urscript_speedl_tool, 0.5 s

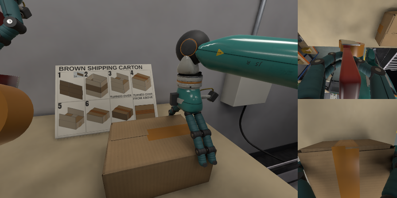R 102 217 282, 2 100 0, 21 -1 -98, 126, tips 0 -99 127, 12 101 130, -12 101 130. L -286 -21 218, -4 91 -41, 99 10 13, 16, tips 0 16 144, 12 -17 147, -12 -17 147. Base. Head 0 20. Camera 300, 0 34 94, 100 0 0

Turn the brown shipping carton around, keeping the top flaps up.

speedl(in_tool([0.001, 0.004, 0.000, 0.00, 0.01, 0.04]), a=5) # right
rq_move(0) # right
set_thumb([0.000, 0.000, 0.000]) # right
set_index([0.000, 0.000, 0.000]) # right
set_middle([0.000, 0.000, 0.000]) # right
speedl(in_tool([-0.001, 0.000, -0.001, 0.00, 0.00, 0.00]), a=5) # left
rq_move(253) # left
set_thumb([0.000, 0.000, 0.000]) # left
set_index([0.000, 0.000, 0.000]) # left
set_middle([0.000, 0.000, 0.000]) # left
set_base([0.000, 0.000, 0.000])
set_head([0.00, 0.00])
